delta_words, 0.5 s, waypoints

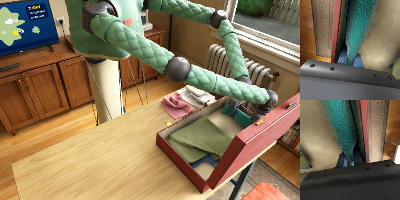R 603 895 866, 0 100 0, 82 0 58, 17. L 517 895 989, 0 100 0, -82 0 -58, 16. Base. Camera 939, 0 63 78, 100 -1 0

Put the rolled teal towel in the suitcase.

R down 13 tipaway 0 close 2 L down 14 tipaway 0 close 2 B500500500
